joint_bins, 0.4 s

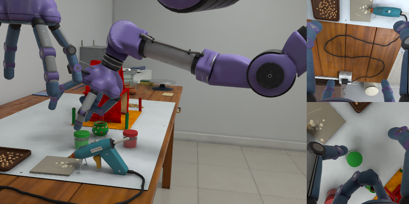R joints 36 3 66 40 -95 97, 789 -251 87, 40 15 -91, 34 -94 0, 70, tips 0 -45 179, 98 0 179, 0 45 179, 26 0 113. L joints 63 -21 43 41 -136 134, 737 7 244, 0 0 -100, -40 -92 0, 195, tips 0 110 179, 110 0 179, 0 -110 179, -110 0 179. Camera 267 475 344, 37 -90 -21, -92 -39 5

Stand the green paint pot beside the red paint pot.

128 128 118 123 141 121 92 128 128 128 128 128 128 128 128 128 128 128 128 128 128 128 128 128 128 255 128 128 128 128 128 128 128 128 128 128 128 128
